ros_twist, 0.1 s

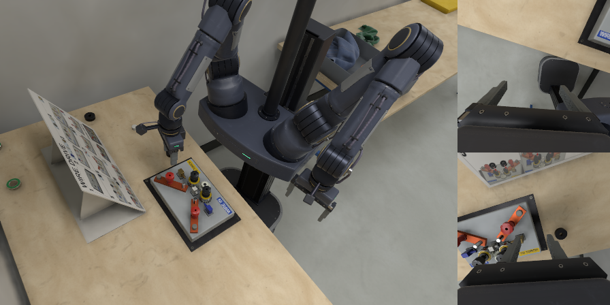R 393 -106 965, 0 1 -100, -39 -92 -1, 54. L 241 330 994, 0 0 -100, 0 -100 0, 110. Base. Camera 834 376 1791, -55 -33 -77, -65 75 15

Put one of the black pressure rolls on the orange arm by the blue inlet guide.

right_twist: {linear: {x: -0.165, y: -0.168, z: -0.067}, angular: {x: -0.03, y: 0.08, z: 0.41}}
right_gripper: {position: 0.058}
left_twist: {linear: {x: 0.000, y: 0.000, z: 0.000}, angular: {x: 0.00, y: 0.00, z: 0.00}}
left_gripper: {position: 0.110}
cmd_vel: {linear: {x: 0.000, y: 0.000}, angular: {z: 0.00}}
